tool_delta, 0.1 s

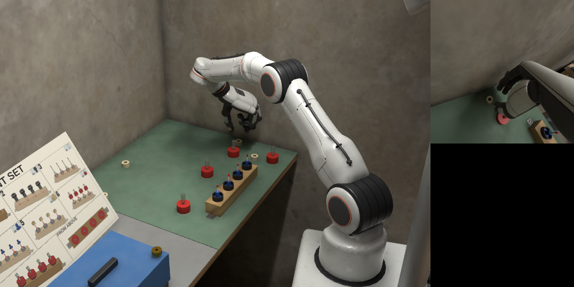R 80 870 1655, -4 98 18, 98 0 22, 34, tips 21 39 177, 34 94 178, 9 94 178, -14 57 94, -31 55 85. Base. Camera 959, 0 49 87, 100 1 0

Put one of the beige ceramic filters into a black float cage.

R507501525498501510500t500500500i500499500m500500500r500501500l500500500 B500500500
